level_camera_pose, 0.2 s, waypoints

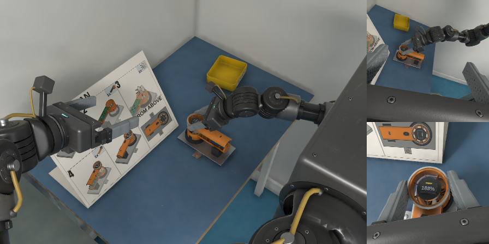R 43 934 782, -67 70 25, 35 0 94, 56. L -140 550 481, 61 38 70, 79 -17 -59, 110. Camera 1030, 0 77 64, 100 0 0
R511734445433570525535500594056 L465638370561538570579483441110

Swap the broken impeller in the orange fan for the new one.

R507730441431569522531500595046
